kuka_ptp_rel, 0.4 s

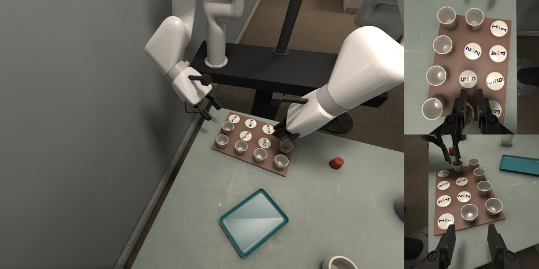R joints -2 7 -3 134 75 54 -129, 535 -223 88, 28 76 -59, 93 -37 -3, 49. L joints 20 22 7 106 31 44 -88, 566 10 90, 0 -45 -89, -100 3 -2, 16. Camera 944 -96 560, -52 -22 -82, -29 95 -7

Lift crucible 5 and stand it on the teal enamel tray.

R: PTP_REL {A1 -0.19, A2 2.67, A3 0.60, A4 -1.00, A5 2.65, A6 2.20, A7 -5.48}
L: PTP_REL {A1 0.01, A2 1.04, A3 0.02, A4 -0.61, A5 1.39, A6 -1.05, A7 2.13}
